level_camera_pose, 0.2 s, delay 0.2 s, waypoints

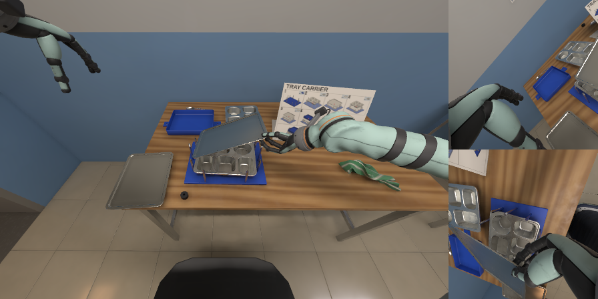R 132 341 360, -79 12 61, 9 99 -8, 0, tips 14 33 104, 21 44 104, 2 47 104. L -312 138 335, 0 100 0, 0 0 -100, 81, tips 13 10 103, 18 -89 104, 3 -90 105. Base. Head 0 42. Camera 606, 0 75 67, 100 0 0
R533585340421512561509599492000t500500500i500500500m500500500 L422534334500600500500500400081t500500500i500500500m500500500 B500500500 E500500

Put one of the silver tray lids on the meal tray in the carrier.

R533597340420510559515599503000t503531481i495486493m502490494
